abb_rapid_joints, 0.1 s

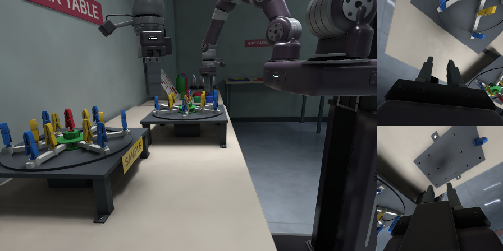R joints 45 27 31 89 1 32 -22, 344 -467 150, 0 2 -100, -41 -91 -1, 34. L joints 6 5 62 58 0 56 -164, 474 233 234, -1 0 -100, 37 -93 0, 36. Torso joints 729. Base. Camera 347 750 291, 9 -96 -27, -100 -8 -3
T_ROB_R: MoveAbsJ [45.0,27.2,31.5,89.4,1.3,32.5,-21.6], vmax, fine, tool0;
T_ROB_R: g_MoveTo 33.7;
T_ROB_L: MoveAbsJ [6.2,4.8,61.7,57.8,0.1,56.0,-164.4], vmax, fine, tool0;
T_ROB_L: g_MoveTo 36.4;
Set_torso [728.6];
Set_base [0.0,0.0,0.0];

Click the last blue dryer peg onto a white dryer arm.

T_ROB_R: MoveAbsJ [49.3,36.8,27.8,78.8,0.3,36.5,-33.1], vmax, fine, tool0;
T_ROB_L: MoveAbsJ [6.2,4.8,61.7,57.8,0.1,56.1,-164.3], vmax, fine, tool0;
Set_base [0.1,0.1,0.0];
